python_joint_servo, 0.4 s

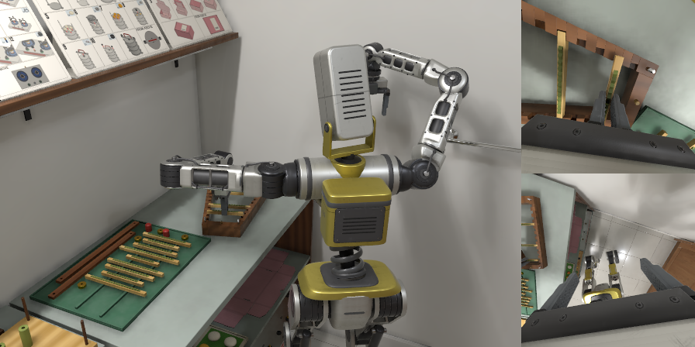R joints 153 29 -121 88 -38 100 -132, 376 -147 434, 0 0 -100, 0 -100 0, 110. L joints 94 80 -107 114 85 -78 113, 364 368 69, 0 0 -100, -98 21 0, 11. Torso joints 388. Base. Camera -1227 342 960, 90 -6 -42, -7 -100 -1
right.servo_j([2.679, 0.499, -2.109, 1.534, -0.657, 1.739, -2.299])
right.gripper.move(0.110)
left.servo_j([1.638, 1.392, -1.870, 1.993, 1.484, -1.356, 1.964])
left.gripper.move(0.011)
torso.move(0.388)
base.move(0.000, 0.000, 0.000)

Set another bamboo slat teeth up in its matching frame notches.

right.servo_j([2.679, 0.499, -2.109, 1.536, -0.657, 1.737, -2.298])
left.servo_j([1.631, 1.396, -1.871, 1.991, 1.479, -1.348, 1.959])
left.gripper.move(0.000)
